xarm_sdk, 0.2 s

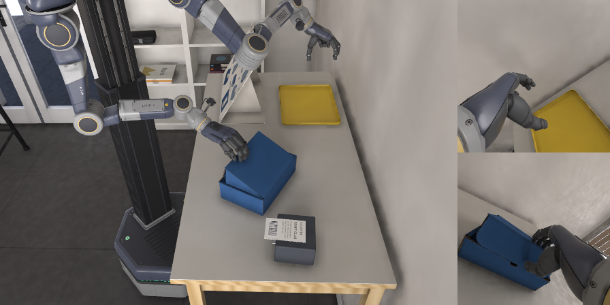R 417 116 918, 44 13 -89, 85 25 46, 49, tips 15 22 125, 21 86 126, 3 87 126, -13 83 122, -27 75 109. L 332 639 1053, 6 6 -100, -71 -70 -9, 83, tips 15 2 124, 24 -95 125, 6 -95 125, -10 -41 66, -22 -39 59. Base. Camera 1172 -514 1768, -60 47 -65, 65 76 -5
right.set_servo_cartesian([416.9, 116.5, 917.8, 152.8, 0.0, 106.6])
right.set_gripper_position(436)
right.move_thumb(14.7, 22.1, 124.5)
right.move_index(20.7, 85.6, 125.9)
right.move_middle(2.9, 87.2, 125.8)
right.move_ring(-13.4, 83.2, 121.9)
right.move_little(-27.5, 74.8, 109.1)
left.set_servo_cartesian([331.7, 639.0, 1053.5, -174.8, -0.1, -45.3])
left.set_gripper_position(731)
left.move_thumb(15.3, 2.2, 124.4)
left.move_index(23.5, -95.5, 125.3)
left.move_middle(6.5, -95.4, 125.0)
left.move_ring(-9.8, -40.6, 66.1)
left.move_little(-21.7, -39.1, 59.4)
base.move(0.0, 0.0, 0.0)

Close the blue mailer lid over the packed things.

right.set_servo_cartesian([405.8, 110.7, 873.9, 161.3, 0.3, 107.1])
right.set_gripper_position(310)
right.move_thumb(14.8, 23.1, 124.4)
right.move_index(20.7, 63.6, 123.9)
right.move_middle(3.9, 65.2, 123.8)
right.move_ring(-12.4, 69.2, 120.9)
right.move_little(-27.4, 74.8, 109.1)
left.set_servo_cartesian([333.0, 639.5, 1053.1, -175.0, 0.0, -45.3])
left.set_gripper_position(730)
left.move_thumb(15.4, 2.1, 124.4)
left.move_index(23.4, -94.8, 125.1)
left.move_middle(5.7, -96.0, 125.0)
left.move_ring(-9.9, -40.6, 65.5)
left.move_little(-21.5, -39.1, 59.4)
base.move(-0.1, 0.1, 0.0)
